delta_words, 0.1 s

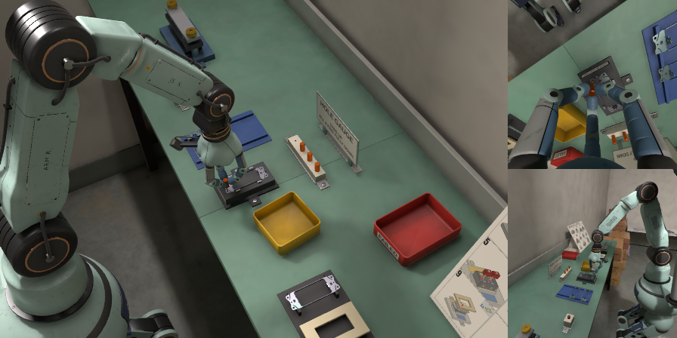R -146 1018 847, 1 100 0, 57 -1 82, 8, tips 0 -13 146, 10 6 146, -10 6 146. Base. Camera 1940, -6 76 65, 100 8 0

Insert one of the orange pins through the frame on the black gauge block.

R down 6 close 8t500504498i494496496m507497497 B500500500
